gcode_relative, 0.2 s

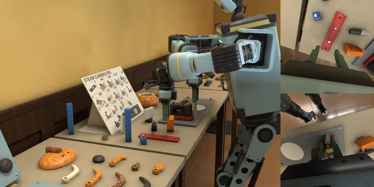R 244 83 974, 0 -1 -100, 26 97 -1, 29. L 376 353 963, 0 -1 -100, -7 -100 1, 49. Base. Camera 294 1717 1376, 14 -97 -22, -99 -14 -2

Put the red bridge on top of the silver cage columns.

T1 G91 G1 X1.8 Y-5.4 Z32.1
T2 G91 G1 X19.4 Y-11.7 Z-22.7 A0.0 B0.1 C-6.8 S70.0
